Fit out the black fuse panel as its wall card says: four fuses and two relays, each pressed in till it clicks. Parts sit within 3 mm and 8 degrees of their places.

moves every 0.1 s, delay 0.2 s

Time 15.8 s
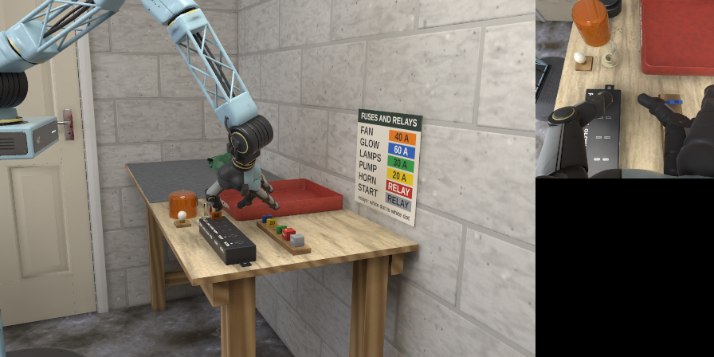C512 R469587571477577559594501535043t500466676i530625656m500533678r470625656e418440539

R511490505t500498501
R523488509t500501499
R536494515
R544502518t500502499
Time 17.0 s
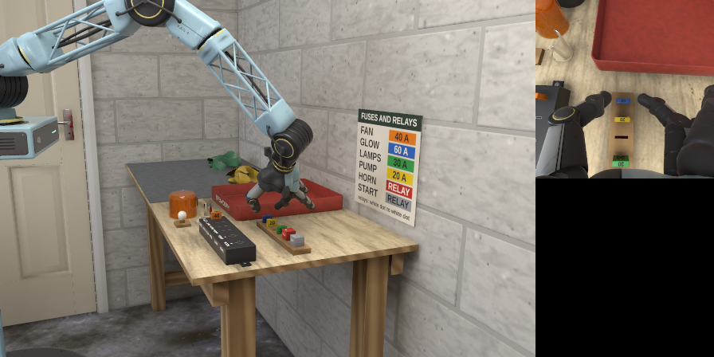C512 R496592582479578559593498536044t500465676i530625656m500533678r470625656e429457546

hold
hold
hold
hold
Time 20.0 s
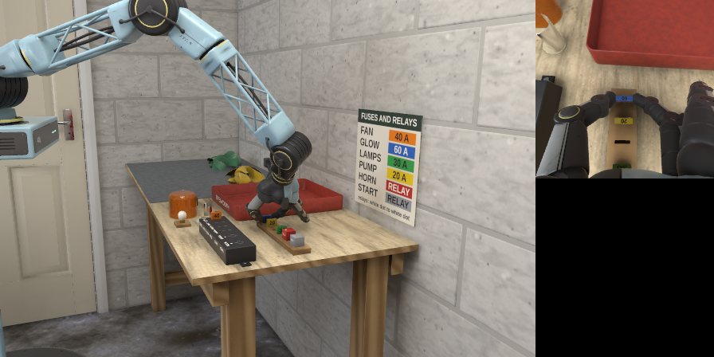C512 R496599582480578559593497535024t500474676i530611669m500522678r470611669e430461546

R495474495i500497502r500497502
R488470488
R480470478i500496502r500496502
R471474470i500498501r500498501
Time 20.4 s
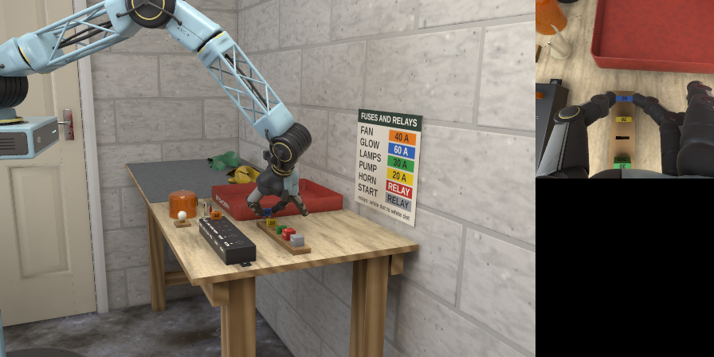C512 R494591581480578559594497535024t500474676i530607671m500522678r470607671e427453545

R466482465
R464490463i500497501r500497501e483478484
R465497463500500501500
R467500466
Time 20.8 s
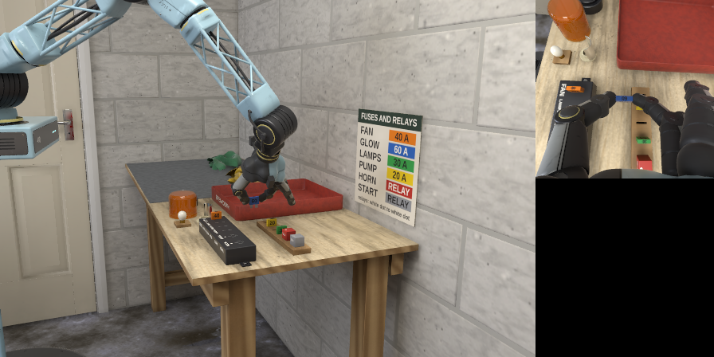C512 R482581568481578559594497535024t500474676i530604672m500522678r470604672e419441537

R472502471i500495502r500495502
R478505476
R485509484i500495502r500495502
R491512491
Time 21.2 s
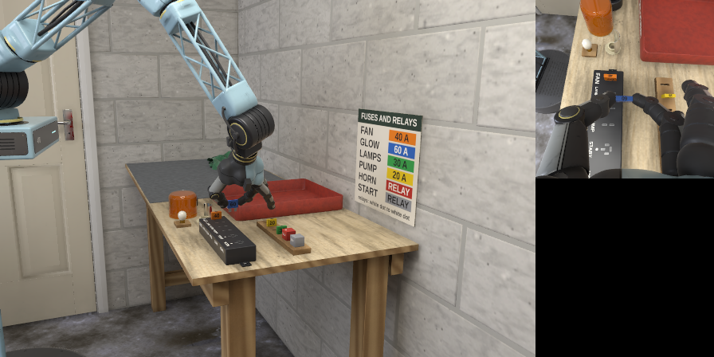C512 R470581556481578560594497534024t500474676i530600674m500522678r470600674e415437532

R496511497
R499508499
R500504500
hold
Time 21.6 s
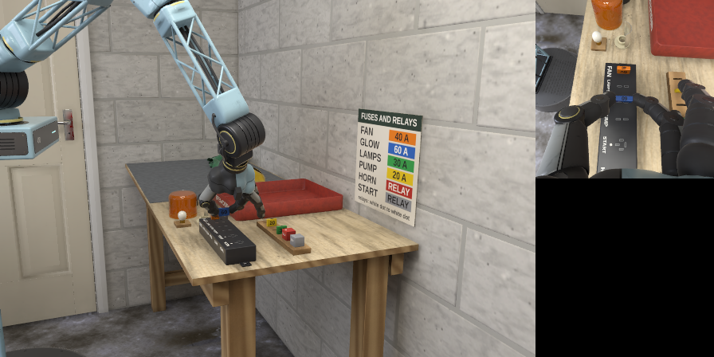C512 R466585552480578560594497535024t500474676i530596676m500522678r470596676e414438529

R500500500
hold
hold
hold
R500502500t500516495i500503499m500477491r500503499
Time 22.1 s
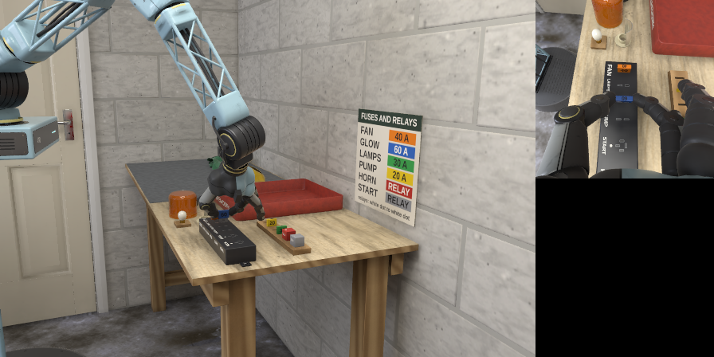C512 R466587552480578559594497535024t500474676i530595676m500522678r470595676e415439528

R499505500t500525490m500464482
R499506500t500528488i500501499m500459479r500501499
R500505500i500498501m500459478r500498501
R500505500
R500506500i500498501r500498501
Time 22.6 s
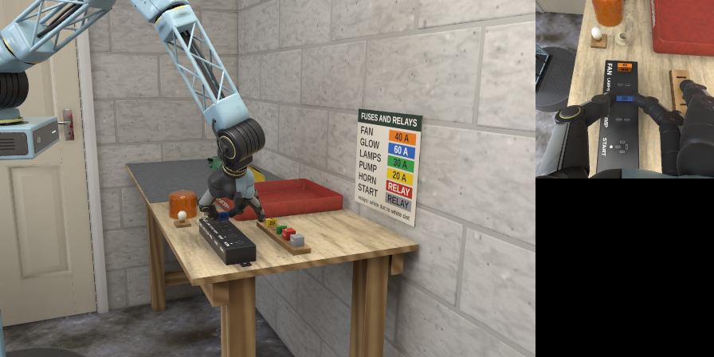C512 R466588552480578559594497535022t500476675i530597675m500521678r470597675e416441528

R500507500
R500508500
R500507500
hold
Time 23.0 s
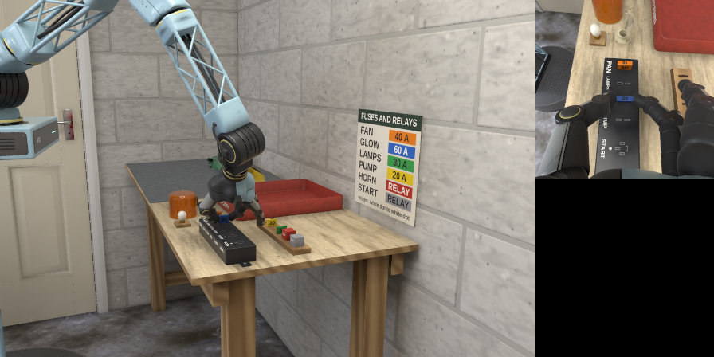C512 R466590551480578559594497535022t500476675i530595676m500521678r470595676e416442527

hold
hold
hold
hold
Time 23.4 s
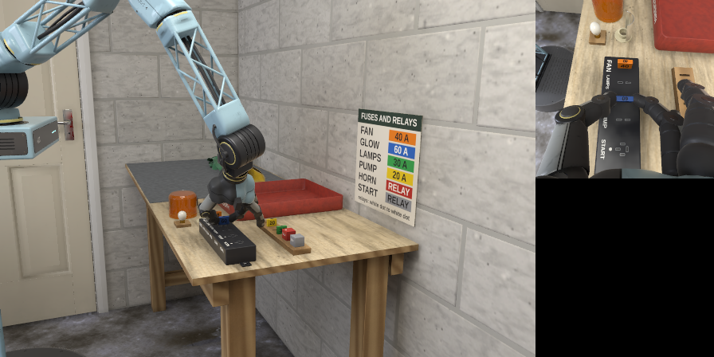C512 R466591551480578560594497535022t500476675i530595676m500521678r470595676e417443527

hold
R500502501t500514495m500478491
R500501501t500501500m500499500
Rt500499500m500501500
R500501500
Rt500499500
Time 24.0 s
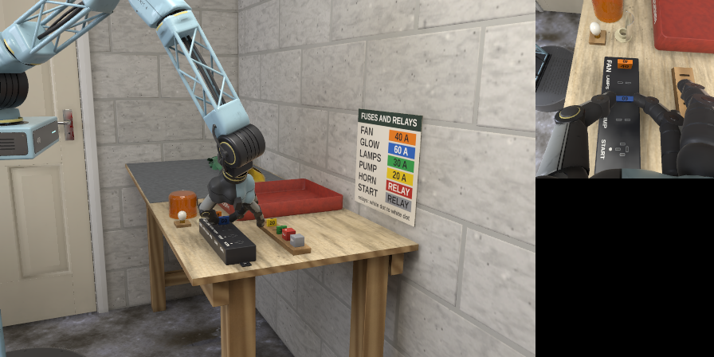C512 R466591551480578559594497535025t500474675i530595676m500523678r470595676e417442527

R500500500m500500499
Rt500496500i500502499m500504500r500502499
R500497501t500490500i500515492m500510500r500515492
R500491501t500489500i500517491r500517491
R501484501t500494500i500516490m500506500r500516490
